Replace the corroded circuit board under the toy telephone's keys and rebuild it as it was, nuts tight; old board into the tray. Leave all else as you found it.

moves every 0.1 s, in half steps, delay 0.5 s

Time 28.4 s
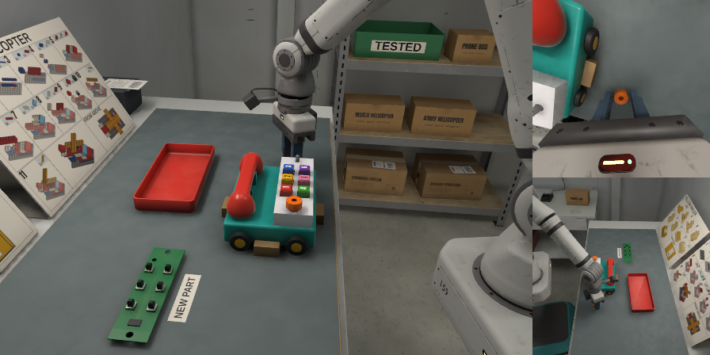C529 R515612456500600500465500594036e574496414

R497410492500592500500
R499410480500602498500
R499428456500608498500
R497450430500612498500
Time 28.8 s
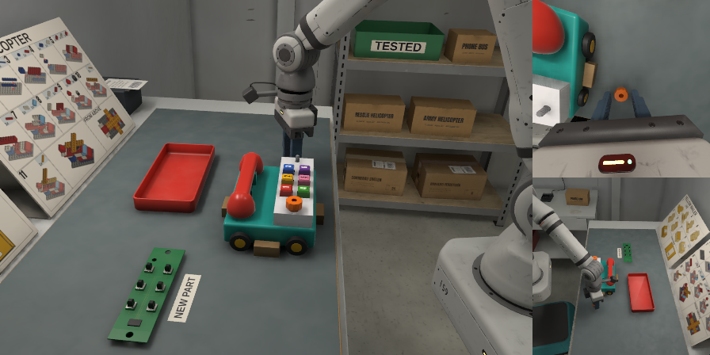C529 R515608456500600500478500597036e576495412

R496474406500612500500
R497490392500612500500
R497500384500610500500
R496500382500610498500
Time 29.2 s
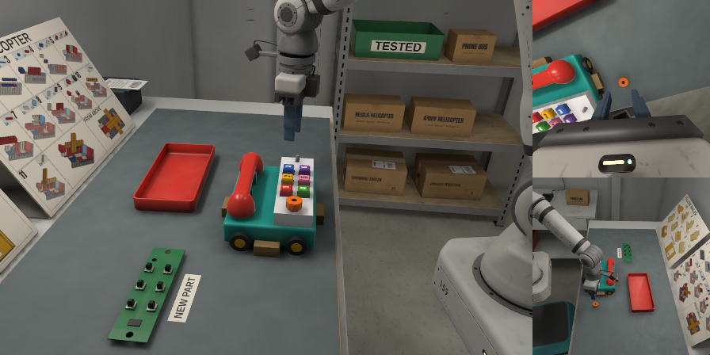C529 R515590454500600500540500592036e583492406

R497500384500608500500
R497500386500606500500
R497504390498606500500
R495508394498608500500
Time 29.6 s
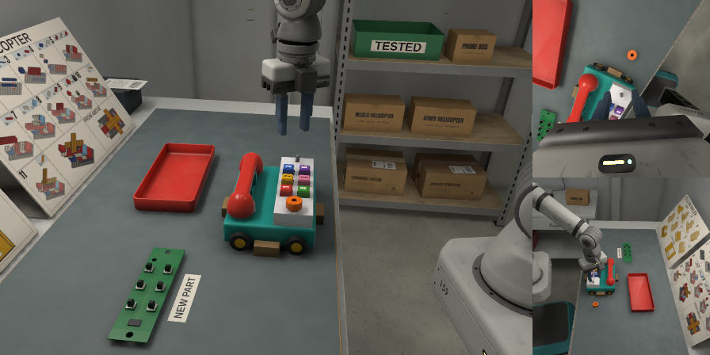C529 R514583436500600500594500534036e591489398

R497522416500600500500
R499540450500584500500
R499550482498564500500
R500546496498546500500
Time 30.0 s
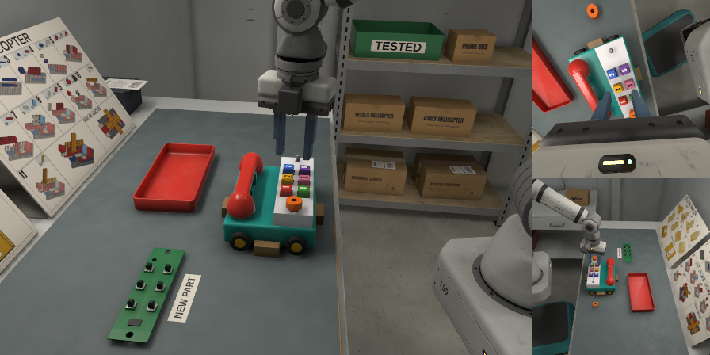C529 R514583411500600501590500457036e596487391

R500530500500528500500
R500512500500512502500
R500502500
R502500500500500500500
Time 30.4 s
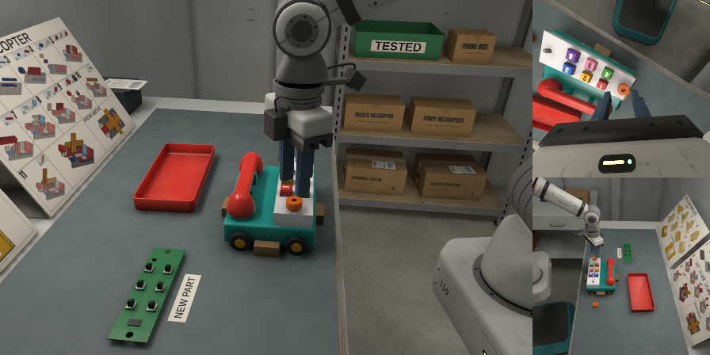C529 R513589393500600501535500406036e593488389

R500500500
hold
R500498500500500500481
R502500500
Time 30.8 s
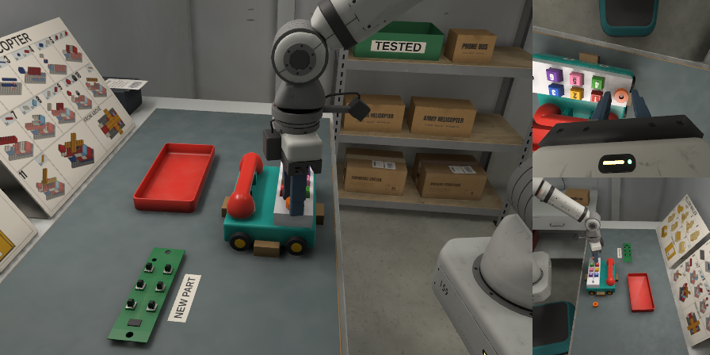C529 R513595393500600500518500402036e592488389

R502500500
hold
hold
hold
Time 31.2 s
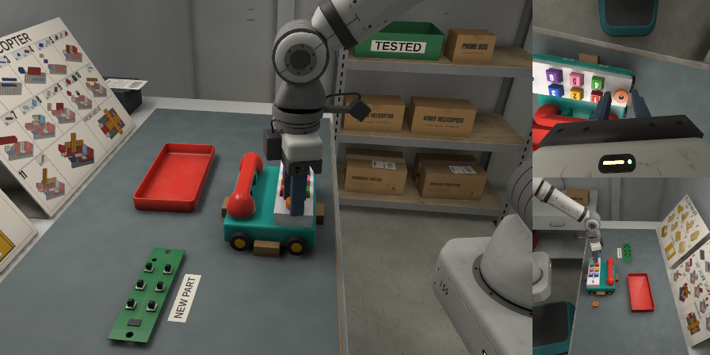C529 R513595393500600500518500402036e591488389

R500500500500474500500
R500498500500426500490
R500498500498390500500
R500498500498380500500
R500498500498378500500
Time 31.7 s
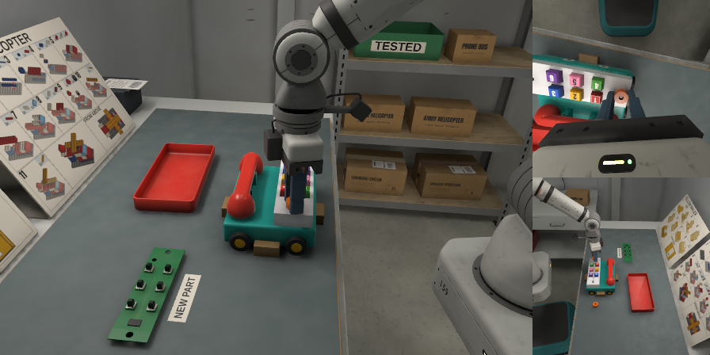C529 R513595393500600500518500402024e592488389

R500500500498378500500
R500500500498378500500
R500498500498378500500
R500498500498378500500
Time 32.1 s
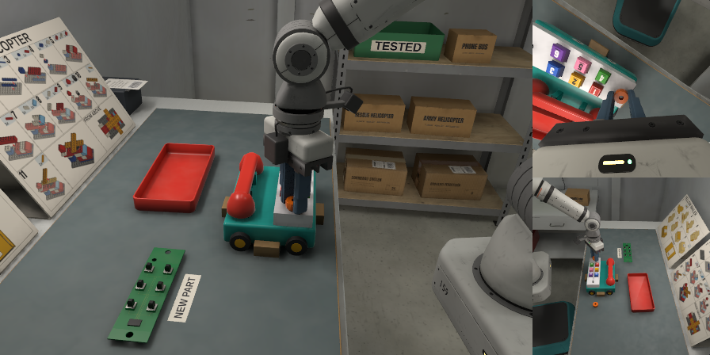C529 R513595393500600500569500427024e592488389

R500498500498378500500
R500500500498378500500
R500500500498378500500
R500498500498378500500
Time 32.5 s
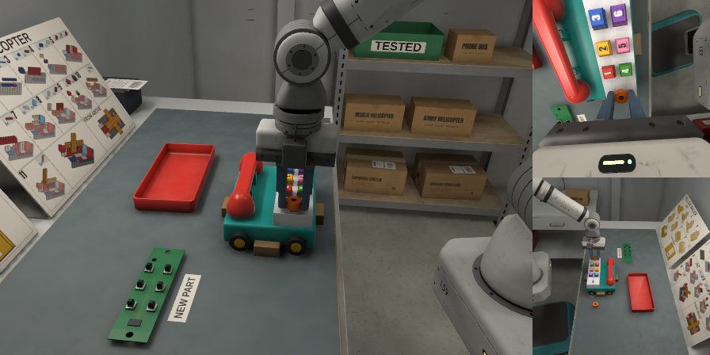C529 R513595393500600500600500508024e592488389

R500498500498378500500
R500498500498378500500
R502500500498378500500
R502500500498378500500
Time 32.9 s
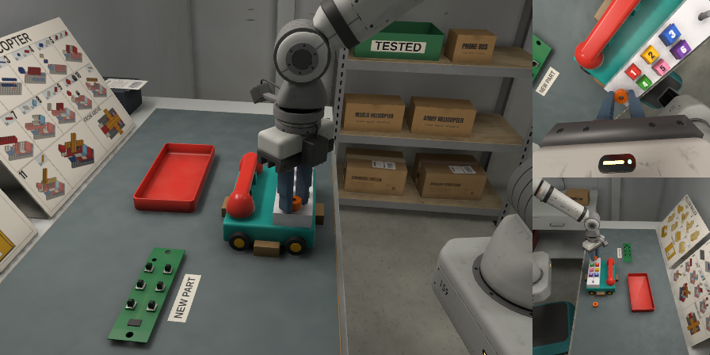C529 R513595393500600500565500576024e592488389

R500498500498378500500
R500498500498378500500
R500500498498378500500
R500500498498378500500
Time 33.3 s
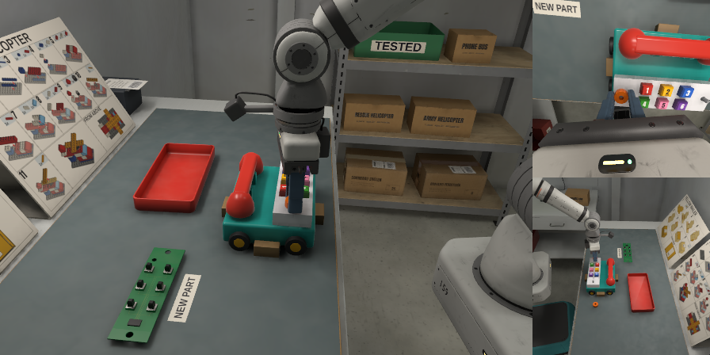C529 R513594393500600500482500598024e592488389

R500498500498378500500
R500498500498378500500
R500498500500376500500
R500500500500376500500
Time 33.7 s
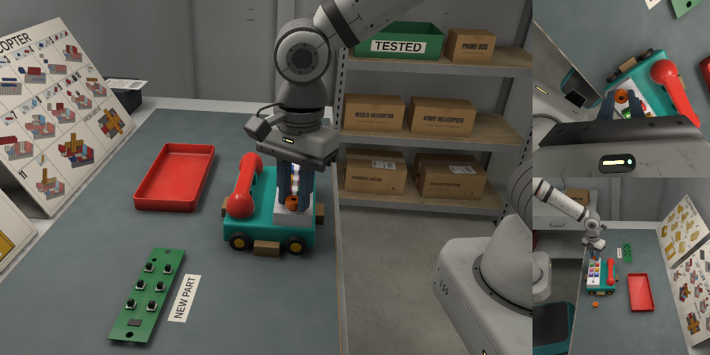C529 R513594393500600500412500548024e592488389

R500498500498378500500
R500498500498406500500
R500500500500452500500
hold
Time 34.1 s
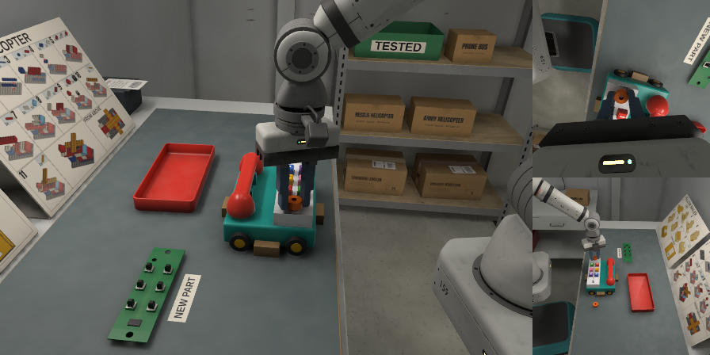C529 R513594393500600500408500462024e592488389

hold
R500500500500500500510
R500500500500500500507
hold
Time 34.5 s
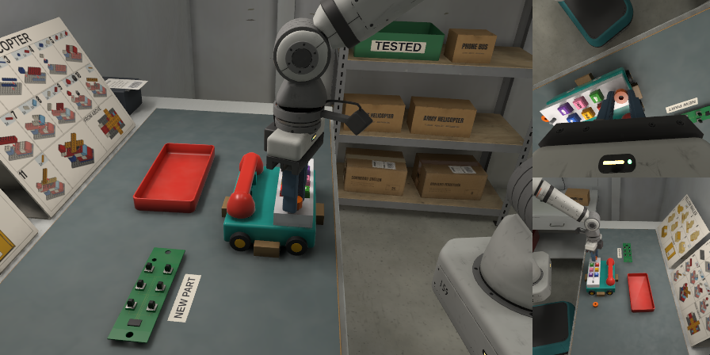C529 R513594393500600500466500406024e592488389

hold
R502500500500508500500
R502498500500550500500
R500498500500594500500
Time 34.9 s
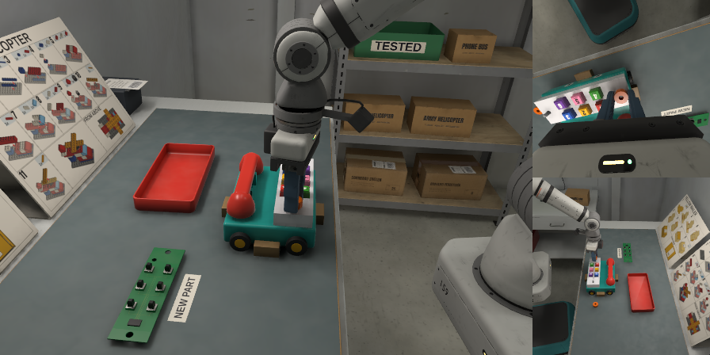C529 R513594393500600500472500404024e592488389

R500500500500618500500
R500500500500622500500
R500500500500622500500
R500500500500622498500
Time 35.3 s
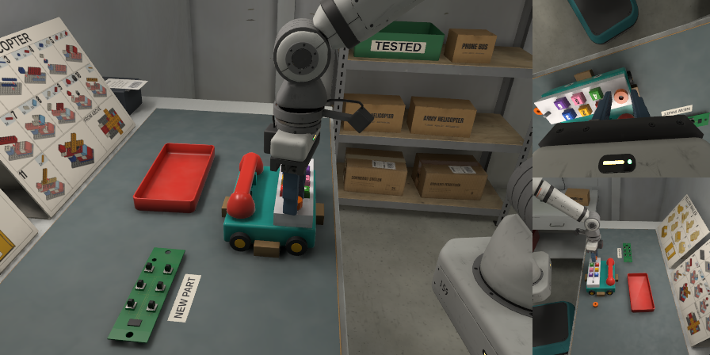C529 R513594393500600500466500406031e592488389

R500500500502622498500
R500500500502622500500
R500500500502622500500
R500500500500622500500
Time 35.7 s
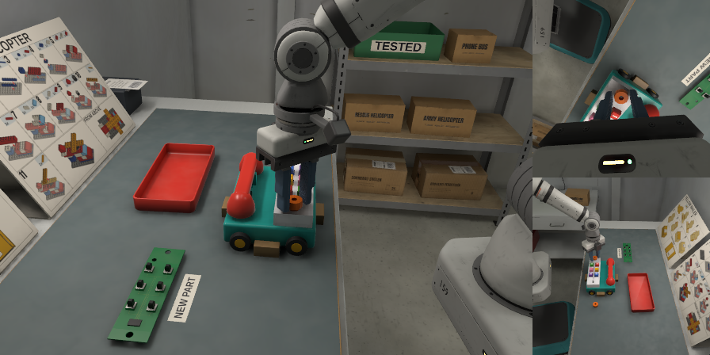C529 R513594393500600500407500463031e592488389

R500500500500622500500
R500498500500622500500
R500498500500622500500
R500500500500622500500
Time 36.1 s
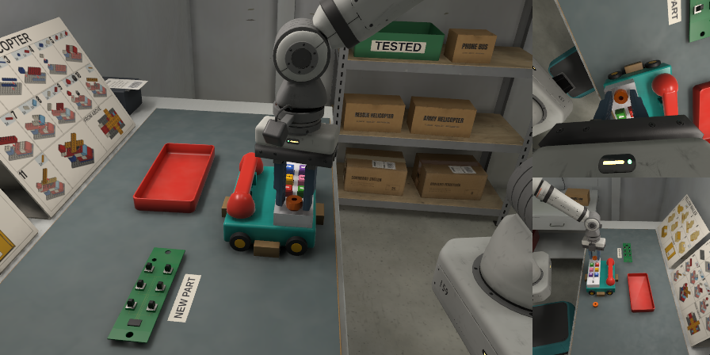C529 R513594393500600500413500550031e592488389

R500500500500622498500
R500500500500622498500
R500500500502622500500
R500500500502622500500
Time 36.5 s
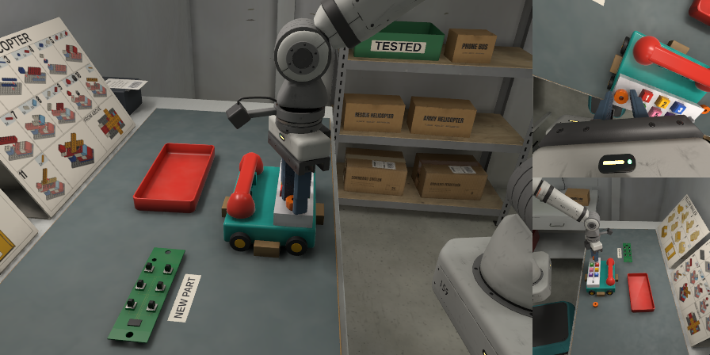C529 R513594393500600500473500596031e592488389

R500500500500622500500
R500500500500614500500
R502498500500572500500
R500498500500528500500
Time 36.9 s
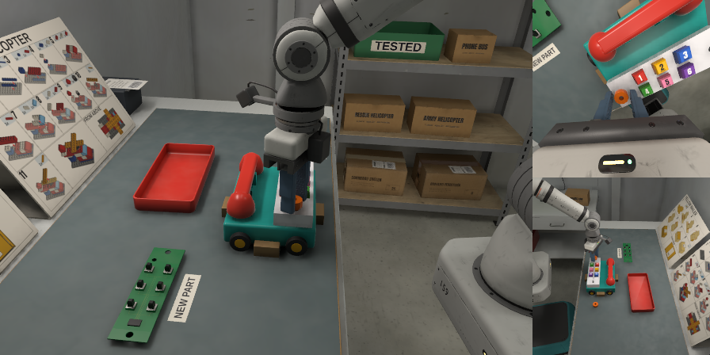C529 R513594393500600500558500581031e592488389

hold
hold
R502500500500498500488
hold
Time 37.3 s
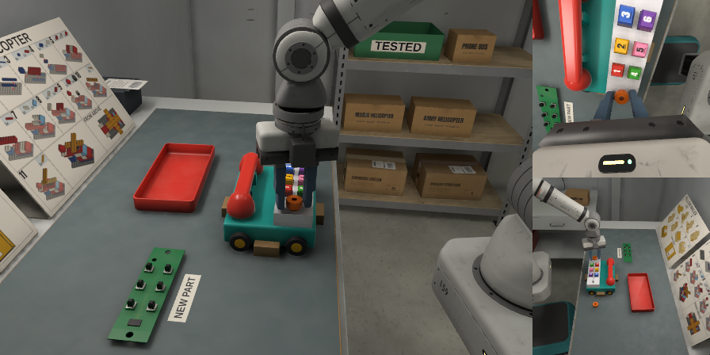C529 R513594393500600500600500508031e592488389

R500500500
hold
R500500500500492500500
R500500500500450500492
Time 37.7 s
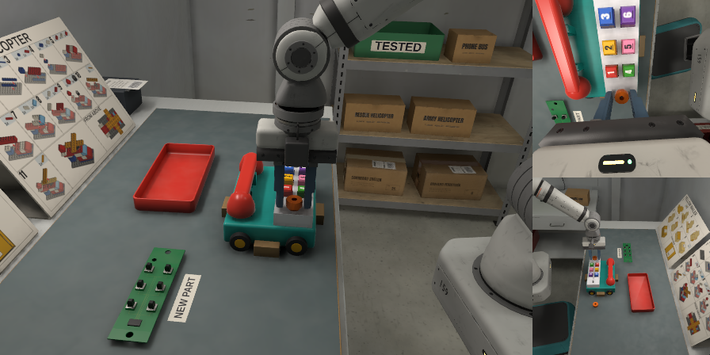C529 R513594393500600500600500495031e592488389

R500500500500406500500
R500500500500384500500
R500500500500378500500
R500500500498378500500
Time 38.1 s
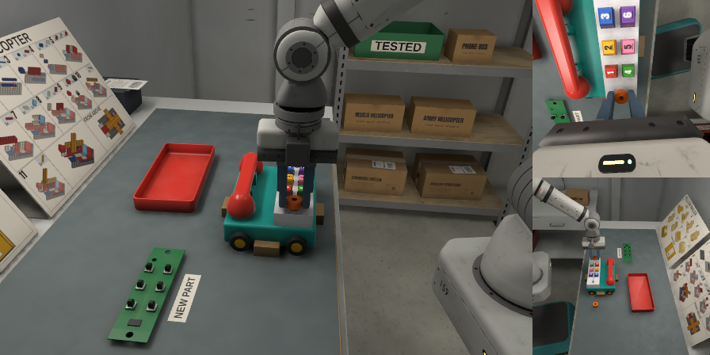C529 R513594393500600500600500496024e592488389

R500500500498378500500
R500500500498378500500
R500500500498378500500
R500500500498378500500
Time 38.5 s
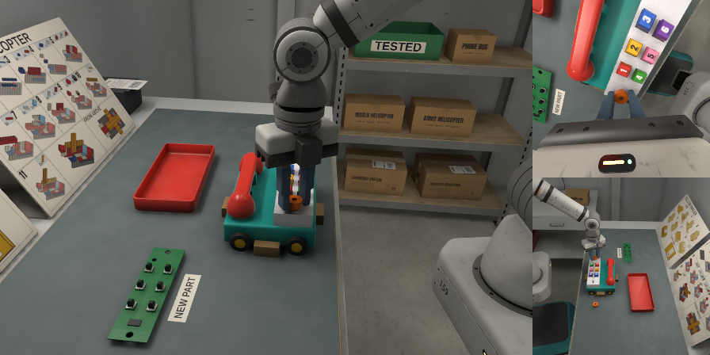C529 R513594393500600500587500550024e592488389

R500500500498378500500
R500500500498378500500
R500500500498378500500
R500500500498378500500
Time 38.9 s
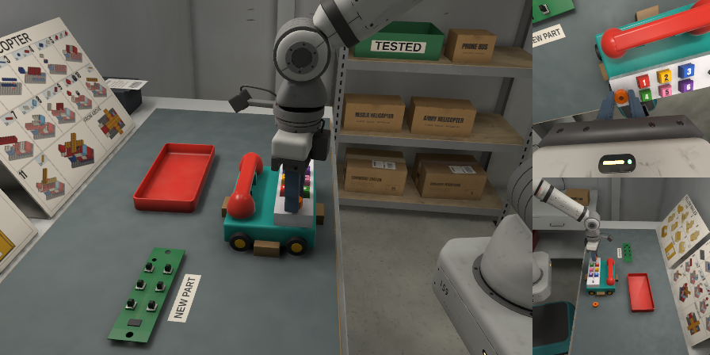C529 R513594393500600500515500599024e592488389

R500500500498378500500
R500500500498378500500
R500500502498378500500
R500500502500378500500
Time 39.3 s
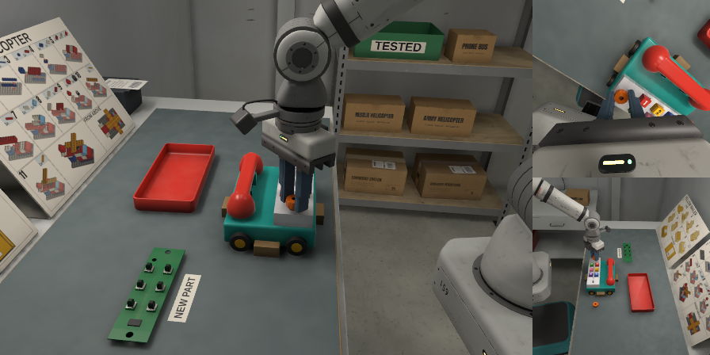C529 R513594393500600500433500574024e592488389

R500500500500378500500
R500500500500378500500
R500500500498386500500
R500500500498426500500
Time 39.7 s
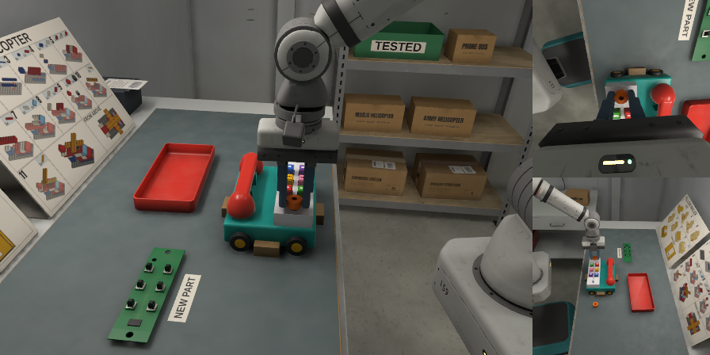C529 R513594393500600500401500483024e592488389

R498500500500472500500
hold
hold
R500500500500500500500
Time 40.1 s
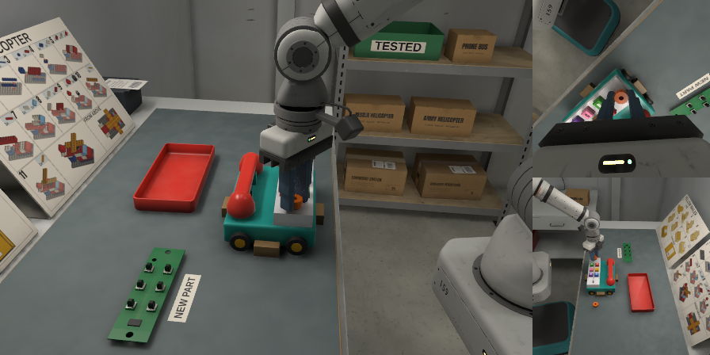C529 R513594393500600500442500419024e592488389

R500500500500500500510
R500500500500500500507
hold
hold
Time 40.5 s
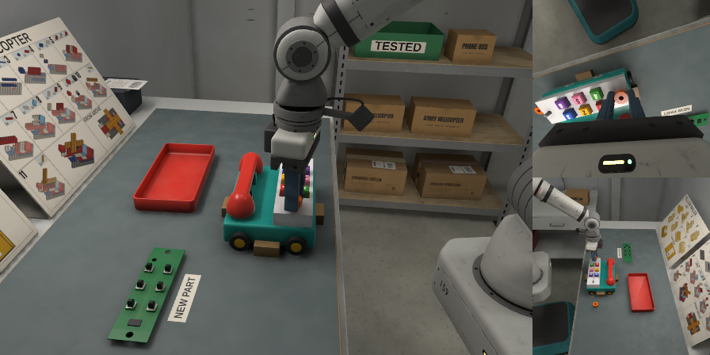C529 R513594393500600500471500404024e592488389

R500500500500508500500
R500500500500550500500
R500500500500594500500
R500500500500616500500
R500498500500622500500
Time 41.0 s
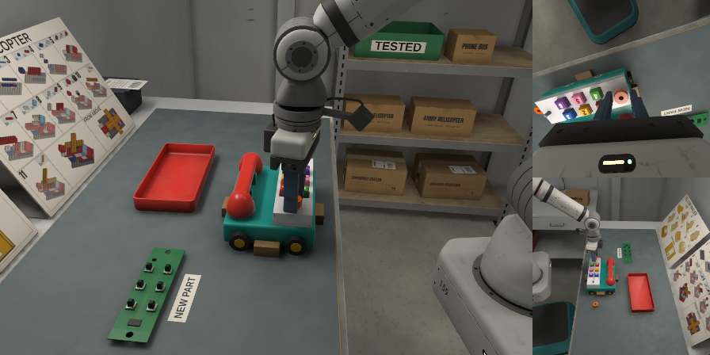C529 R513594393500600500471500404031e592488389

R500498500502622500500
R502500500502622500500
R500500500500622500500
R500500500500622500500
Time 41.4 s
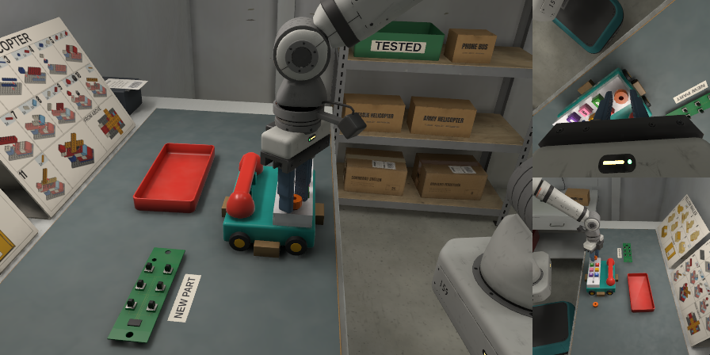C529 R513594393500600500432500427031e592488389

R500500500500622498500
R500500498500622498500
R500500500500622500500
R500500500502622500500
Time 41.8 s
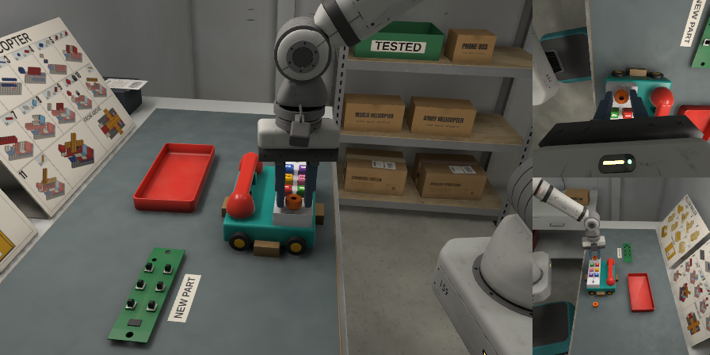C529 R513594393500600500402500518031e593488389

R500500500502622500500
R500500500500622500500
R502500500500622500500
R500498500500622500500
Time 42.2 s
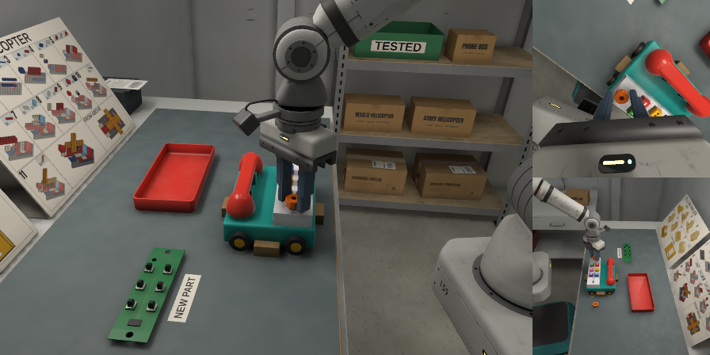C529 R513594393500600500452500588031e592488389

R500500500500622500500
R500500500500622500500
R500500500500622500500
R500500500500614500500
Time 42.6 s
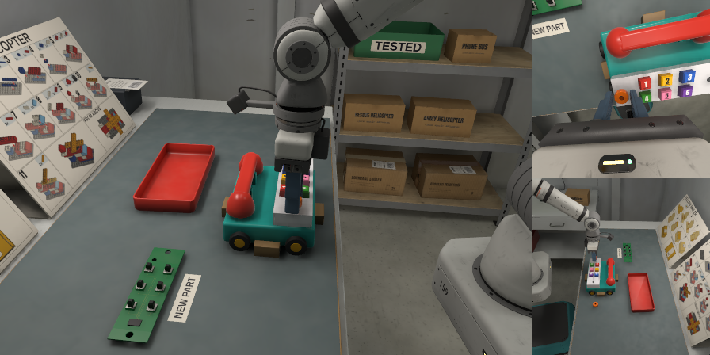C529 R513594393500600500528500596031e592488389

R500500500500572500500
R500498500500528500500
hold
R500500500
